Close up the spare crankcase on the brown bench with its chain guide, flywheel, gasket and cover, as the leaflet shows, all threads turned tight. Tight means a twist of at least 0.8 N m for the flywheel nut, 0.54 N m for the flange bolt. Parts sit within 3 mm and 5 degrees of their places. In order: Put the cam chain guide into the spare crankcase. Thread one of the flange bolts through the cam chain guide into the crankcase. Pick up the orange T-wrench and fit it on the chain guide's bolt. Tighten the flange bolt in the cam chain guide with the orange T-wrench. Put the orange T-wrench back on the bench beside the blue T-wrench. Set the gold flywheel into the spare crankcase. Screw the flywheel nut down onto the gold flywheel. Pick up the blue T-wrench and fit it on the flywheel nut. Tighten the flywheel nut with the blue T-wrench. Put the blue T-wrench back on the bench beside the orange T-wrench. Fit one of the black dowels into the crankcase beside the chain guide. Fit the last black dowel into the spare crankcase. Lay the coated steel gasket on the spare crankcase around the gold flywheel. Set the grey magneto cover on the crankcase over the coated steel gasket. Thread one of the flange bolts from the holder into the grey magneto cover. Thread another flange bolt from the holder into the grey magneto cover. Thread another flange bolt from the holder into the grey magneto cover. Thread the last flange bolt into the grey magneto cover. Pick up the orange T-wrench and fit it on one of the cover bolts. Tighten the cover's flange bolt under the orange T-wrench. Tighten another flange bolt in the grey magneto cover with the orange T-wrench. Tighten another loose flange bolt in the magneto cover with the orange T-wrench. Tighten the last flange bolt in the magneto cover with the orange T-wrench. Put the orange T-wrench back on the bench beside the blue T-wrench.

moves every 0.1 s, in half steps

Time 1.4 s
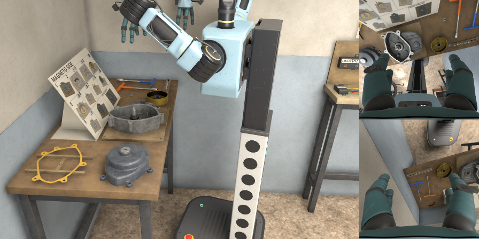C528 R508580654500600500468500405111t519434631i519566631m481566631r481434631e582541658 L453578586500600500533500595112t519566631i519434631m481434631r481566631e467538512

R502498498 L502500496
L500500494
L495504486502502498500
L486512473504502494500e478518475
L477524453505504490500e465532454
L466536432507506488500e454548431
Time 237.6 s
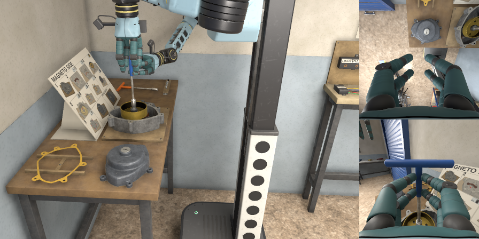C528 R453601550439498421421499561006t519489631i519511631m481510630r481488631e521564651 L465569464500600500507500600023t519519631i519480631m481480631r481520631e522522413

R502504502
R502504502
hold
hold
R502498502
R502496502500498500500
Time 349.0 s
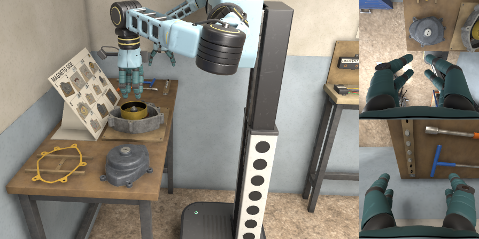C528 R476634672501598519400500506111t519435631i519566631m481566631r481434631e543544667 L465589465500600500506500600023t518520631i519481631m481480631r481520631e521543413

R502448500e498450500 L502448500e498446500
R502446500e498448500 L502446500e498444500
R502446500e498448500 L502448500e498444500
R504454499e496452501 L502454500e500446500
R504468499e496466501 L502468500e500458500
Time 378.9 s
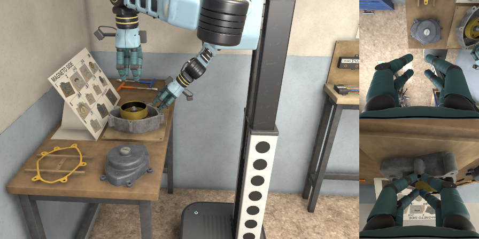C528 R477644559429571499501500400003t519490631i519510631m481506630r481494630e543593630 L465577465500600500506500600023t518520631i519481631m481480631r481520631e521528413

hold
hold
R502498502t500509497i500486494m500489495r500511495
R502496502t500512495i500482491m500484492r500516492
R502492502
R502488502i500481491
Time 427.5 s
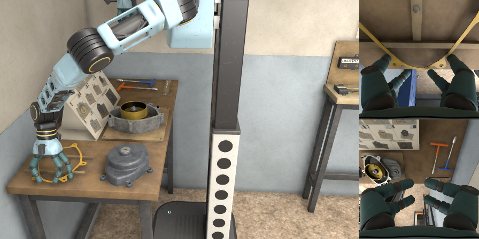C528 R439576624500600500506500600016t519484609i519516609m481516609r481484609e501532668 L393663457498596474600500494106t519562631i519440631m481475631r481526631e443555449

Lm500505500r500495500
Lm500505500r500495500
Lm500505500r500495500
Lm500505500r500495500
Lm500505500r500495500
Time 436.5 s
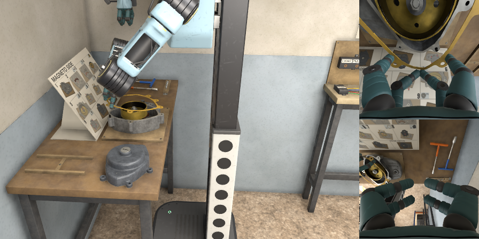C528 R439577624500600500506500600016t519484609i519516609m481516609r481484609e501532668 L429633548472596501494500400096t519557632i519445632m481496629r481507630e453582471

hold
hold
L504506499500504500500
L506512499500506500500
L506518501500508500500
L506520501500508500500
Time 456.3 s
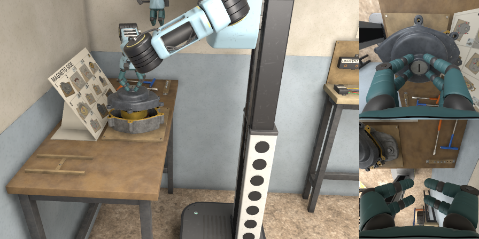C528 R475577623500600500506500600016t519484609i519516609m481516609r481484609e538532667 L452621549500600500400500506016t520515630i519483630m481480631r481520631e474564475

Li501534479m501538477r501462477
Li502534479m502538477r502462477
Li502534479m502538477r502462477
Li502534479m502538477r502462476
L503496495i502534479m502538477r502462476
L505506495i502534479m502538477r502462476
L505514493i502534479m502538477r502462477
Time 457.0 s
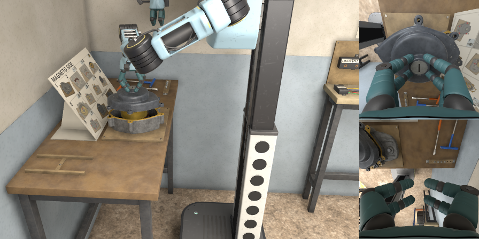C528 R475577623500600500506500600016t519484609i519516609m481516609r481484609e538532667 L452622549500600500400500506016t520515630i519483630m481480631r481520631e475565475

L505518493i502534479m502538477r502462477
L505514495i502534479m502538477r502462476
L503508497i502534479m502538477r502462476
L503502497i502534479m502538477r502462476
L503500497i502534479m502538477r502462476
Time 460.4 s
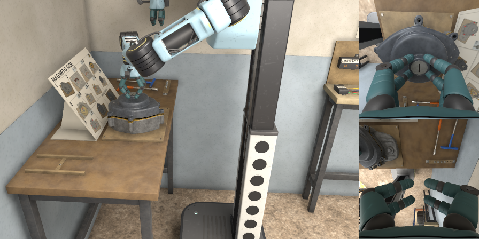C528 R475577623500600500506500600016t519484609i519516609m481516609r481484609e538532667 L452629548500600500400500506017t519516630i519483630m481480631r481520631e476567475

Li503534479m503539476r503461475
Li503534479m503539476r503461475
Li503534479m503539476r503461475
Li503534479m503539476r503461475
Li503534480m503539476r503461476
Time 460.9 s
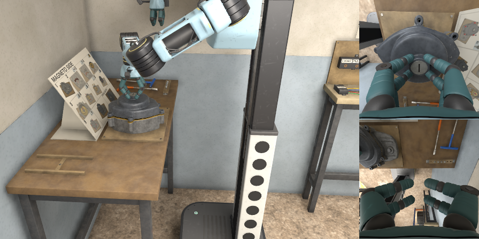C528 R475577623500600500506500600016t519484609i519516609m481516609r481484609e538532667 L452629548500600500400500506017t519516630i519483630m481480631r481520631e476567475

Li504534480m503539476r503461476
Li504534479m503539475r503461475
Li504534480m503539476r503461475
L502492500t498480492i504534480m503539476r503461475
L502494500i504534480m503539476r503461475
L503496497i504534480m504539476r503461475
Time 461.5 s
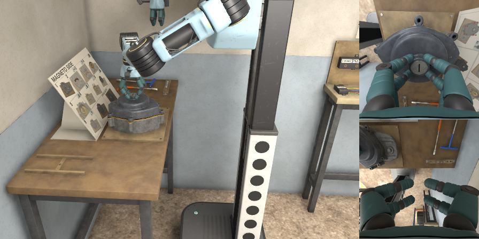C528 R475577623500600500506500600016t519484609i519516609m481516609r481484609e538532667 L452629549500600500400500506017t519516630i519483630m481480631r481520631e476567476

L503498497i504534480m504539476r504461475
L503498497i504534480m504539476r504461475
L503498497i504534480m504539476r504461475
L504498499i504534480m504539476r504461475
L504498499i504534480m504539476r504461475
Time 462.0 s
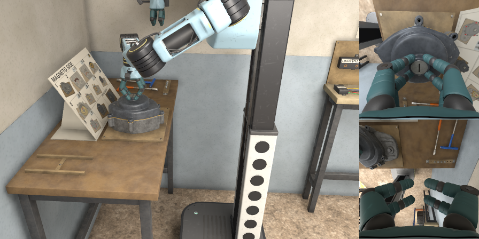C528 R475577623500600500506500600016t519484609i519516609m481516609r481484609e538532667 L452630548500600500400500506012t519514630i519486629m481483630r481518630e476567476

Li504531481m504536477r504463476
L502500498i504531481m504536477r504463476
Li504531481m504536477r504463476
Li504531481m504536477r504463476
Li504531481m504536477r504462476
Li504530482m504537477r504462476
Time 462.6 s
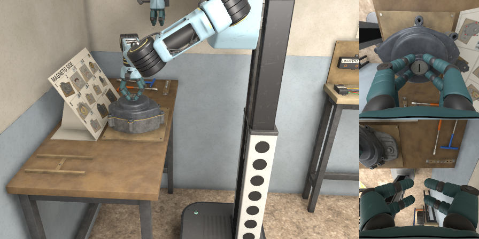C528 R475577623500600500506500600016t519484609i519516609m481516609r481484609e538532667 L452630548500600500400500506013t520514630i519485629m481481630r481520630e476567476

Li504531481m504537476r504462475
Li504531481m504537476r504462475
L502498500i504531481m504537476r504461475
L502496500t497481491i504531481m504537476r504461475
L502498500t498485494i502524487m502530484r502469484
Lt499495498i501509496m501511496r501488496
Lt500501500i500499500m500499500r500501500
Lt500503500i500498500m500498500r500503500
Lt500505500i500496500m500496500r500504500
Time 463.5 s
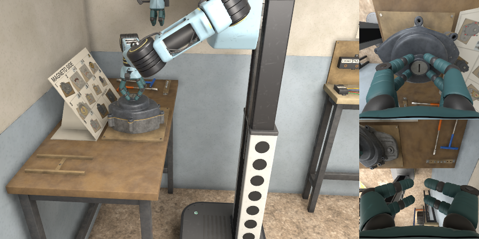C528 R475576623500600500506500600016t519484609i519516609m481516609r481484609e538532667 L452630548500600500400500506017t520516630i519483630m481477630r481523631e476567476

Lt499515500i500487501m500490500r500511500
Lt499516500i500485501m500488500r500512500
Lt498511500m500493500r500506500
Lt499502500i500495500m500499500r500499500
Li500500501
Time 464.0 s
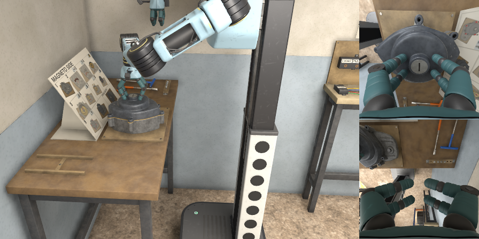C528 R475577624500600499506501600016t519484609i519516609m481516609r481484609e538532667 L452630549500600500400500506048t519532631i519468631m481468631r481533631e476567476

Li500502500
hold
L502498498i500501500
L502492498
L502486498
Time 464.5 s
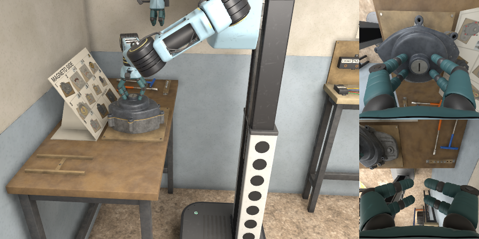C528 R475577623500600499506500600016t519484609i519516609m481516609r481484609e538532667 L452630549500600500400500506045t519531631i519470631m481469631r481530631e476567476

L502476498
L503468497
L503462497
L503462497
L502470498
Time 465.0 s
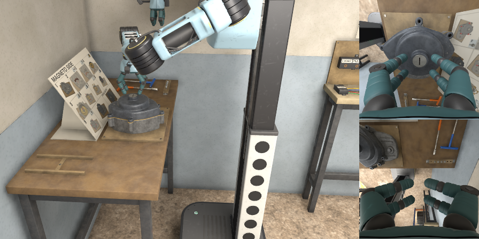C528 R475577623500600500506500600016t519484609i519516609m481516609r481484609e538532667 L452623548500600500400500506045t519531631i519470631m481469631r481530631e475565475

L502480498
hold
L502496498
hold
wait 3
Rt500494507i500505507m500505507r500494507
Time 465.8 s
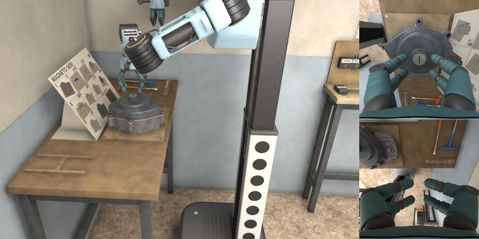C528 R475577623500600500506500600016t519484609i519516609m481516609r481484609e538532667 L452621548500600500400500506045t519531631i519470631m481469631r481530631e475564475

Rt500480519i500521519m500521519r500479519
Rt500463522i500538522m500538522r500461522
Rt500459514i500540515m500540515r500460515
Rt500472504i500532505m500532505r500468505
Rt500486500i500518500r500482500
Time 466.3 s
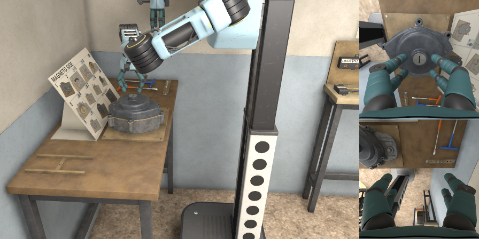C528 R475577623500600500506500600106t519438632i519561632m481561632r481439632e538532667 L452621548500600500400500506045t519531631i519470631m481469631r481530631e475564475

Rt500494499
hold
R503496497 L502498498
R503488497e498490500 L502488498e498488502
R503474497e498476500 L502474498e498474502
R502464498e498464500 L503464497e500462502
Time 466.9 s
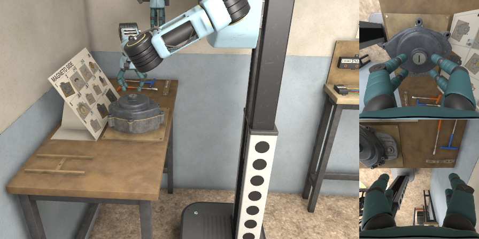C528 R475575623500600500506500600111t519434631i519566631m481566631r481434631e538530667 L452620549500600500400500506045t519531631i519470631m481469631r481530631e474563475

R503466497e498466500 L503466497e500464502
R503478497e498478500 L503478497
L502490498
R502496498
hold
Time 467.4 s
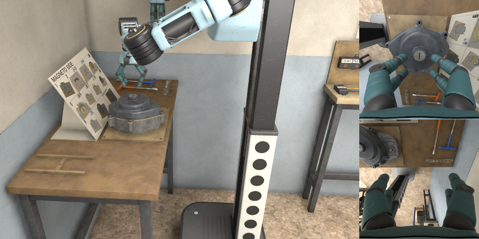C528 R476571623500600500506500600111t519434631i519566631m481566631r481434631e538526667 L452616548500600500400500506045t519531631i519470631m481469631r481530631e475558475

hold
hold
hold
R504496507500492500500t500512500i500488500m500488500r500512500 L504474483500508500500
R506498517500482500500 L505448464500518500500
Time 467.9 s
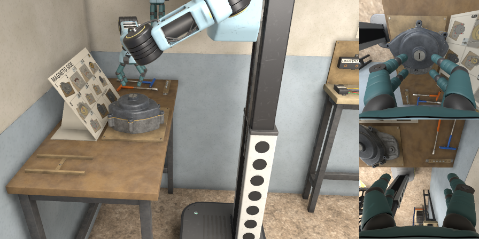C528 R476570624500600499504501600104t519440632i519560632m481560632r481439632e538525667 L452613547500600500400500508044t519531631i519470631m481469631r481530631e474558474

R508508527500472500500t500511500i500489500m500489500r500511500 L508426433500536500500
R509522531500466502500t500511499i500490499m500490499r500510499 L510418406500552500500
R510536535500460502500t500512500i500490500m500489500r500511500 L514416376500566500500
R510544539500458502500t500512500i500489500m500489500r500511500 L516418359500576500500
R511552543502456500500t500512500i500489500m500489500r500511500 L518420349498582500500
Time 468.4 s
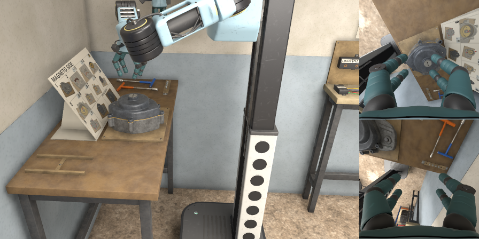C528 R477577632500600499477501597070t519458631i519545631m481544631r481455631e545521667 L454597525499600501412498548044t519531631i519470631m481469631r481530631e476549454

R510558547502454500500t500512500i500489500m500489500r500511500 L522424346498584498500
R511564551502452500500t500512500i500489500m500489500r500511500 L523428343498584498500
R511568551500452502500t500512500i500489500m500489500r500511500 L525430343498584498500
R513568550500452502500t500512500i500488500m500488500r500512500 L527432343498584498500
R513568548500452502500t500511500i500488500m500488500r500512500 L530434344498582498500
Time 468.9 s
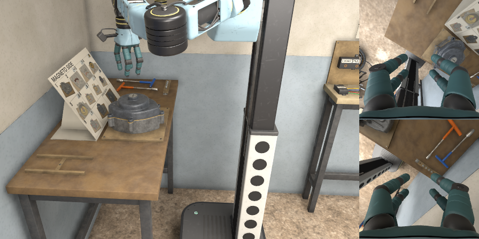C528 R479591642501600499445501584036t519477631i519529632m481528632r481471632e549517666 L459582493499600501456498590044t519531631i519470631m481469631r481530631e493537427

R513568548500454500500t500505500i500488500m500488500r500512500 L531438350498578498500
R511570549500454500500t500503500i500494500m500494500r500506500 L531442360498574498500
R509570549500454502500i500498499m500498499r500502499 L529448379498564498500
R511572549502456502500t500506499i500493498m500494498r500506498 L525456398498552498500
R511572549502456502500t500501500i500498500m500498500r500503500 L518472433500534498500
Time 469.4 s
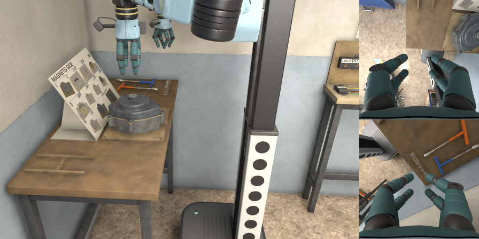C528 R481606653501600499421501561019t519483631i519519631m481519631r481481631e548518666 L465571467499600501502499600044t519531631i519470631m481469631r481530631e518526414

R510572547502458500500r500502500
R510572545500458500500
R508572545500458500500
R510572545500460502500
R509572543500462502500
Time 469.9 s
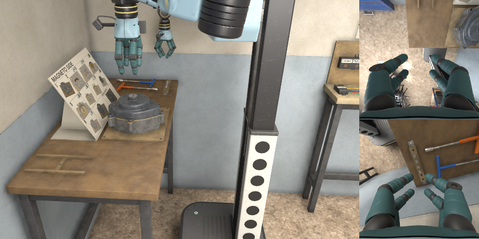C528 R482622663501600499406501534020t519482631i519519631m481519631r481482631e545523667 L465570464500600501506499600044t519531631i519470631m481469631r481530631e522525413

R510570539502466502500 L504498499
R509568533502468502500
R508564529502472502500
R506560525500476500500
R507556521500480500500
